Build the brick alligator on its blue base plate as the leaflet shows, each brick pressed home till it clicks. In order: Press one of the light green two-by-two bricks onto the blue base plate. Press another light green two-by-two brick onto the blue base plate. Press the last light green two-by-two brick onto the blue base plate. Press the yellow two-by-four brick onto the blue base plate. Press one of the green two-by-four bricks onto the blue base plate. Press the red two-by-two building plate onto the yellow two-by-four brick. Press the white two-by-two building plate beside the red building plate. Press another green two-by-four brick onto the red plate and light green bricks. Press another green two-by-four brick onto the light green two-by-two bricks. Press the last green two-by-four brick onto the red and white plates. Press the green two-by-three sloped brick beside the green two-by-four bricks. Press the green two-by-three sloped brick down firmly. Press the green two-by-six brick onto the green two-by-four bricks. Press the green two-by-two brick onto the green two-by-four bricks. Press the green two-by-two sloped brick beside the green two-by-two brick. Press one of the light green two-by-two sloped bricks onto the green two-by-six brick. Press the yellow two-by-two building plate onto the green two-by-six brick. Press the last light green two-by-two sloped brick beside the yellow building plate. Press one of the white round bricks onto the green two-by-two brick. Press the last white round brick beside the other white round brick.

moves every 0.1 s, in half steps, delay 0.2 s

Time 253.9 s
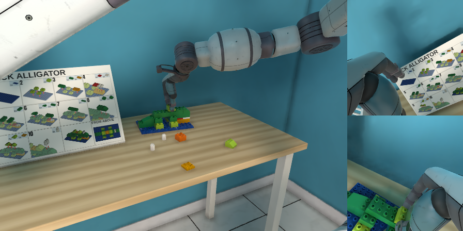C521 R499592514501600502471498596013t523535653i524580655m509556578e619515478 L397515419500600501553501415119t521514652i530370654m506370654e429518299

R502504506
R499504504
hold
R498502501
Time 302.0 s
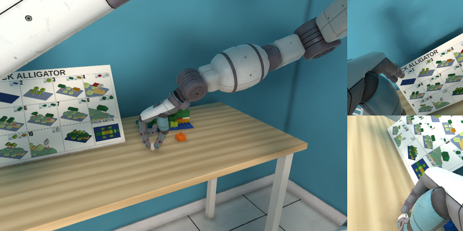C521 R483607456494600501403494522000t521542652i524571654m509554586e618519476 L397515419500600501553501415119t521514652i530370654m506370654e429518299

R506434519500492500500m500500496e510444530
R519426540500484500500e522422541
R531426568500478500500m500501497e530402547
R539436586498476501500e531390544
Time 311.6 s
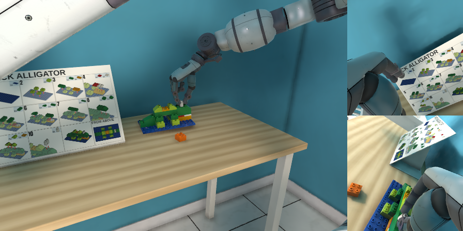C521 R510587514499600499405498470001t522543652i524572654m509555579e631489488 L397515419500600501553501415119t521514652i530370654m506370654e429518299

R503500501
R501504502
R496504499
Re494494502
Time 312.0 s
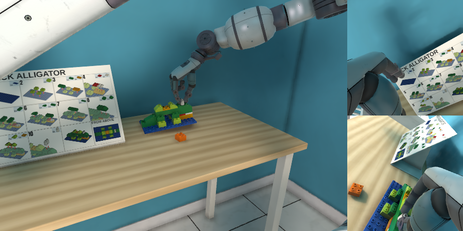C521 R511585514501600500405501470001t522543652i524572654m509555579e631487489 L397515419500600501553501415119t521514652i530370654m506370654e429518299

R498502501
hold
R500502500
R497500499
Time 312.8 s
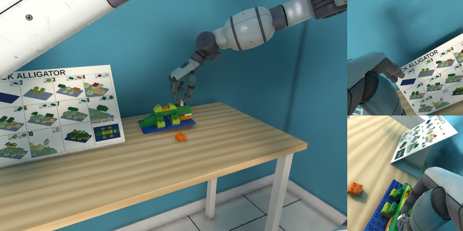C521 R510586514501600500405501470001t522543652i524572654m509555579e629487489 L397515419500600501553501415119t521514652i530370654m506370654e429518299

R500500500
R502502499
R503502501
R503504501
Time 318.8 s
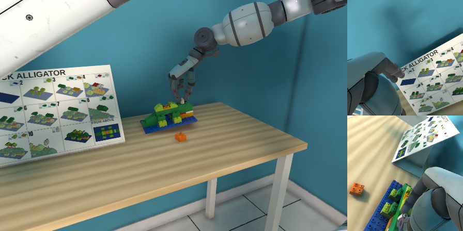C521 R510584513506600501405506470001t522543652i524572654m509555579e628483490 L397515419500600501553501415119t521514652i530370654m506370654e429518299

R501500502
R499502498
hold
R500500500
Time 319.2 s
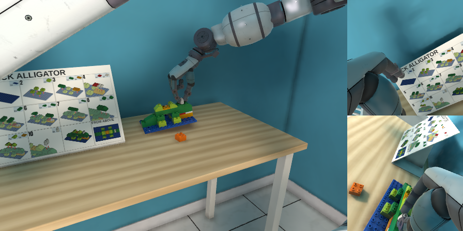C521 R510584513505600501405506470001t522543652i524572654m509555579e628484490 L397515419500600501553501415119t521514652i530370654m506370654e429518299

R499500503
hold
R500502500
R502502499
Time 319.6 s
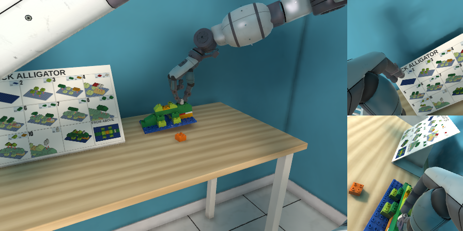C521 R510584513505600501405506470001t522543652i524572654m509555579e628484490 L397515419500600501553501415119t521514652i530370654m506370654e429518299

R504504499
R502504499
hold
hold
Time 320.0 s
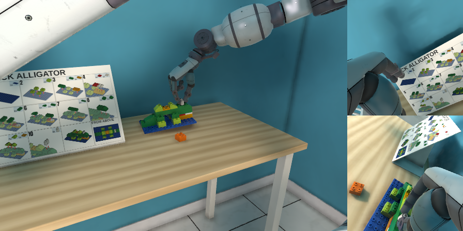C521 R510585513506600501405506470001t522543652i524572654m509555579e628484490 L397515419500600501553501415119t521514652i530370654m506370654e429518299

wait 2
R500498500
R500496500
R500490500
R499486498
hold
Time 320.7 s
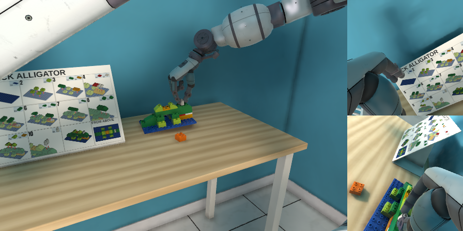C521 R510585513506600501405506470001t522543652i524572654m509555579e628485490 L397515419500600501553501415119t521514652i530370654m506370654e429518299

hold
hold
hold
R499494498501500497500
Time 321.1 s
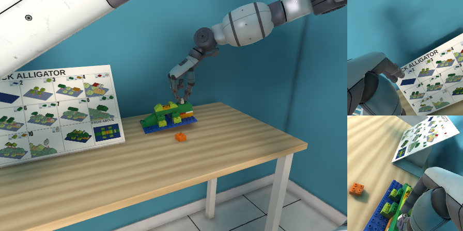C521 R510584513506600502405506470001t522543652i524572654m509555579e628484490 L397515419500600501553501415119t521514652i530370654m506370654e429518299

R501490497
R503488497501500497500
R506494498
R503500501
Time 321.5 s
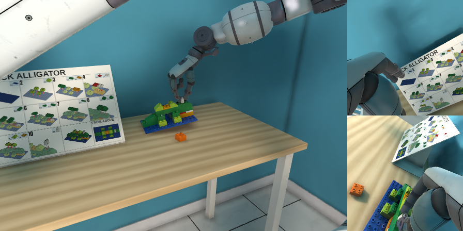C521 R510583513506600502405507470001t522543652i524572654m509555579e628483490 L397515419500600501553501415119t521514652i530370654m506370654e429518299

R499504503
R496504501
R495502497
R498502501
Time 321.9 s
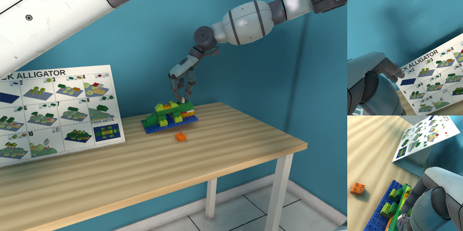C521 R511583513507600502405507471001t522543652i524572654m509555579e628482490 L397515419500600501553501415119t521514652i530370654m506370654e429518299

hold
R501500502
R499500498
R500502500
hold
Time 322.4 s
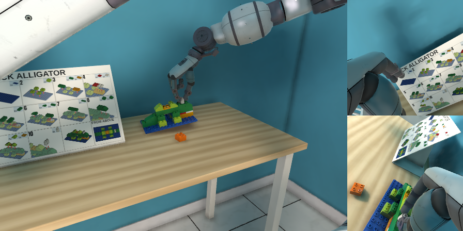C521 R510583513507600502405508471001t522543652i524572654m509555579e628483490 L397515419500600501553501415119t521514652i530370654m506370654e429518299

R499500503
R498500501
R500502500
R502502499
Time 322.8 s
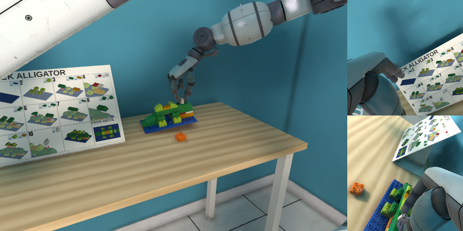C521 R510584513507600502405508471001t522543652i524572654m509555579e628483490 L397515419500600501553501415119t521514652i530370654m506370654e429518299

R504502501
R502504499
hold
hold
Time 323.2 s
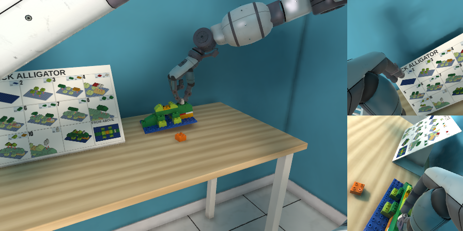C521 R511584513507600502405508471001t522543652i524572654m509555579e628484490 L397515419500600501553501415119t521514652i530370654m506370654e429518299

hold
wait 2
R504506501499500504500e508502499
R511512501499500509500
R513516502497500511500
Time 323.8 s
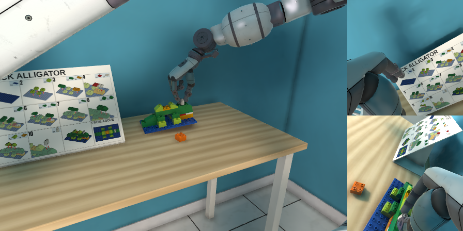C521 R510585513507600502405507471001t522543652i524572654m509555579e628484490 L397515419500600501553501415119t521514652i530370654m506370654e429518299

R513514502498500513500
R511512503498500513500
R511514503499500509500
R507512502499500509500
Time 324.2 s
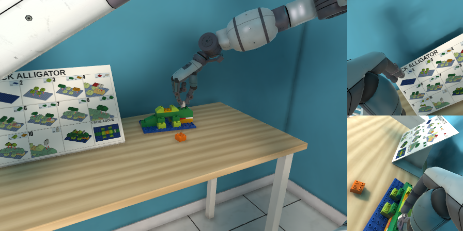C521 R513588513499600501404499471001t522543652i524572654m509555579e632487489 L397515419500600501553501415119t521514652i530370654m506370654e429518299

R504510501498500507500
R504510499499500504500
R502510499
hold
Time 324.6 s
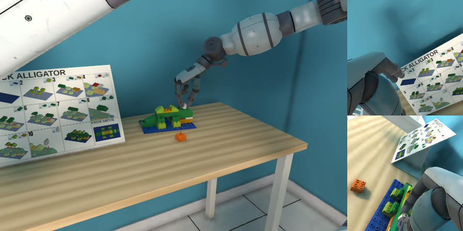C521 R514589513493600500405493471001t522543652i524572654m509555579e636492487 L397515419500600501553501415119t521514652i530370654m506370654e429518299

R500510500
hold
hold
R500504500
R500500500
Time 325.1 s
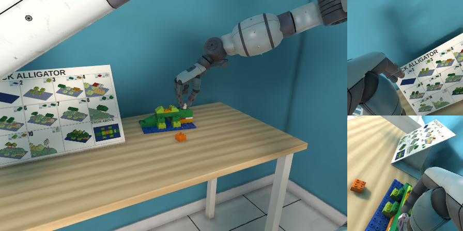C521 R514590513492600500405493471001t522543652i524572654m509555579e636492487 L397515419500600501553501415119t521514652i530370654m506370654e429518299

R496496506492500494500
R490494509486500488500
R490494508487498492500
R494496502494498496500
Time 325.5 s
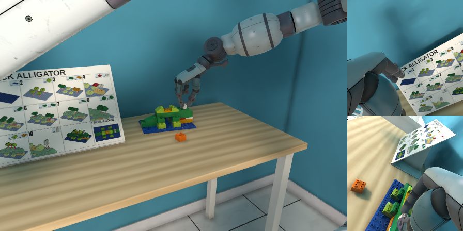C521 R514589514494600498405494471001t522543652i524572654m509555579e636492487 L397515419500600501553501415119t521514652i530370654m506370654e429518299

R502500499499500498500
hold
hold
R501502497506500504500e511494501
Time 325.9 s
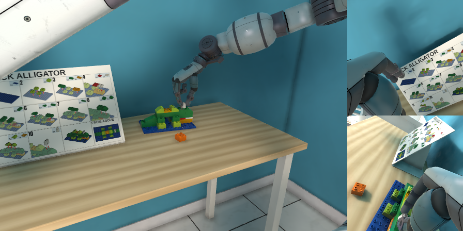C521 R513588514498600492405496470001t522543652i524572654m509555579e631492488 L397515419500600501553501415119t521514652i530370654m506370654e429518299

R503502497509500508500
R504500499509500508500
hold
R499502498
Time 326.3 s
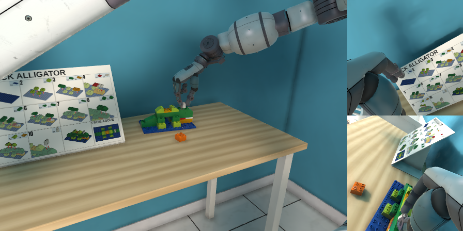C521 R513588514496600496405495470001t522543652i524572654m509555579e633491488 L397515419500600501553501415119t521514652i530370654m506370654e429518299

R497504499
R498504501
R499502503
R499500503
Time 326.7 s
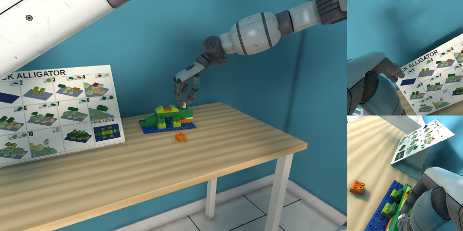C521 R513589514494600498405493470001t522543652i524572654m509555579e635492487 L397515419500600501553501415119t521514652i530370654m506370654e429518299

R497502499
hold
R501502502
R499502503
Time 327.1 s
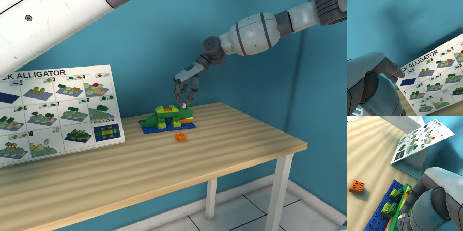C521 R513589514494600498405493470001t522543652i524572654m509555579e634492487 L397515419500600501553501415119t521514652i530370654m506370654e429518299

hold
R499504498
R502504499
R502506499
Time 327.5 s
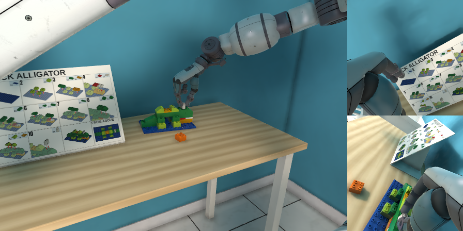C521 R512589514494600498405493470001t522543652i524572654m509555579e634492487 L397515419500600501553501415119t521514652i530370654m506370654e429518299

R502506499
R502506499
hold
hold
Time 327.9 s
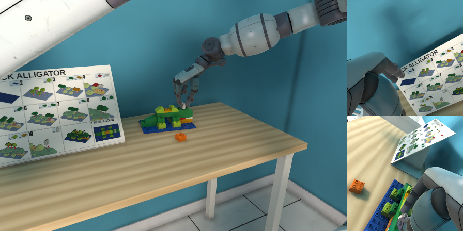C521 R513590514494600498405493470001t522543652i524572654m509555579e634493487 L397515419500600501553501415119t521514652i530370654m506370654e429518299

R501510502
R503512501
R502512499
hold
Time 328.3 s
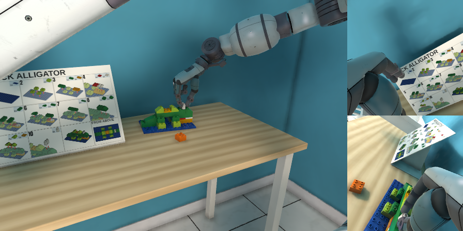C521 R513590514494600498405493470001t522543652i524572654m509555579e634493487 L397515419500600501553501415119t521514652i530370654m506370654e429518299

hold
R502512499t502517494
R502514499
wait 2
R502508499t501509498i501490497
R500502500500500500500t501500500i500499500
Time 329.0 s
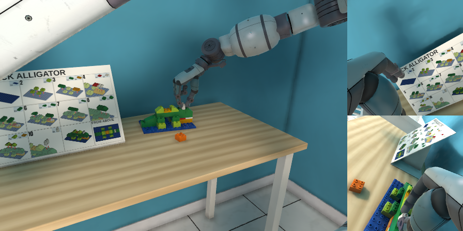C521 R513591514493600498405493470000t522543652i524572654m509555579e634493487 L397515419500600501553501415119t521514652i530370654m506370654e429518299

R500502500t500499500i500501500
hold
R502500499t500500499i500501500
R500498500t500499500
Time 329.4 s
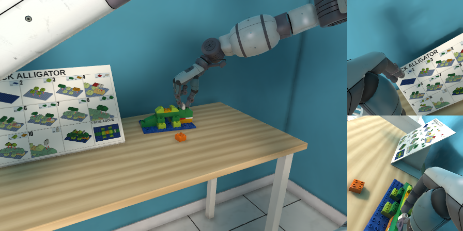C521 R512590514493600498405493470003t522541653i524573655m509555579e634493487 L397515419500600501553501415119t521514652i530370654m506370654e429518299

R500496500t500495500i499505500m500500501
R500490500t500491500i499511499m500500502
R500474500t500488501i498513500m500499509e506480504
R500454500t500488501i499512500m500499506e509468508
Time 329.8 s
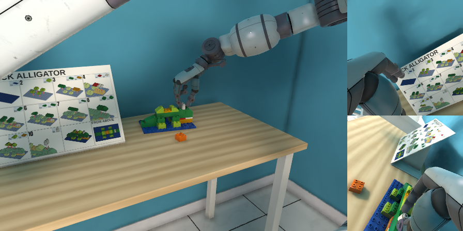C521 R513590514493600498405493470008t521538652i524577655m509555579e634493487 L397515419500600501553501415119t521514652i530370654m506370654e429518299

R500430500t500493501m500500508e516458510
R502420499m500500507e520456508
R502420499e518458509
R500430500e513464506
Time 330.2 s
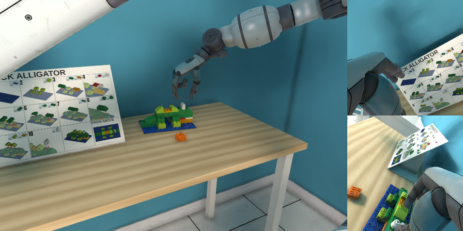C521 R513579514493600498405493470027t521525653i522590655m509554588e636487488 L397515419500600501553501415119t521514652i530370654m506370654e429518299

R500452500e509476503
R500466500e505484503
R500482500e503492501
R500494500e501496502
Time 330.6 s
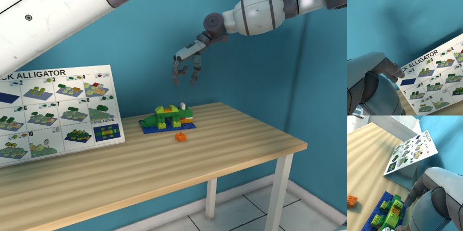C521 R513566514493600498405493470027t521525653i522591655m509554592e640480489 L397515419500600501553501415119t521514652i530370654m506370654e429518299

hold
hold
hold
hold
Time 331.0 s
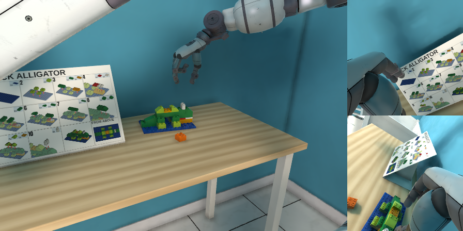C521 R513564514493600498405493470027t521525653i522591655m509554592e640479490 L397515419500600501553501415119t521514652i530370654m506370654e429518299

hold
hold
hold
hold
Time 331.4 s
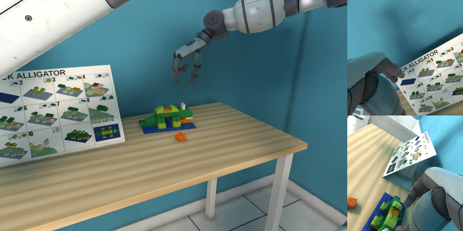C521 R513564514493600498405493470027t521525653i522591655m509554592e640478490 L397515419500600501553501415119t521514652i530370654m506370654e429518299

hold
hold
hold
hold
